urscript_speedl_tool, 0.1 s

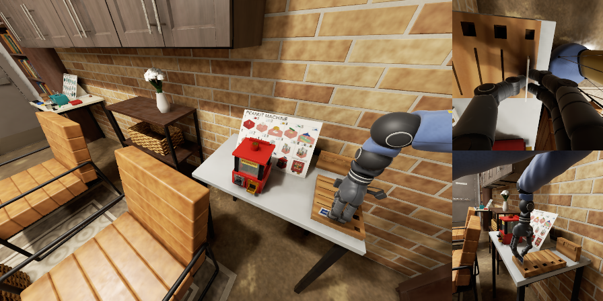R 407 549 321, -5 100 -7, -50 -8 -86, 0, tips 0 -12 175, 15 8 177, -15 8 177. Base. Head 4 37. Camera 587, -1 60 80, 100 2 0

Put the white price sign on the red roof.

speedl(in_tool([-0.013, 0.005, -0.099, 0.00, 0.00, 0.00]), a=5)
rq_move(255)
set_thumb([0.000, 0.000, 0.000])
set_index([0.000, 0.000, 0.000])
set_middle([0.000, 0.000, 0.000])
set_base([0.000, 0.000, 0.00])
set_head([0.00, 0.00])
